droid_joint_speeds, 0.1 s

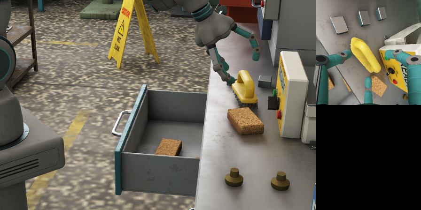R joints -9 17 30 80 -43 35 137, 748 -45 926, 45 -33 -83, -17 -95 28, 100, tips 0 -59 179, 52 30 179, -52 30 179. Camera -320 -1046 1444, 56 72 -41, 79 -61 1

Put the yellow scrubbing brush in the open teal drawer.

[0.07, 0.20, 0.06, -0.14, -0.12, -0.12, 0.09, 0.57, 0.000, 0.043, 0.000, -0.034, -0.020, 0.000, 0.035, -0.020, 0.000]
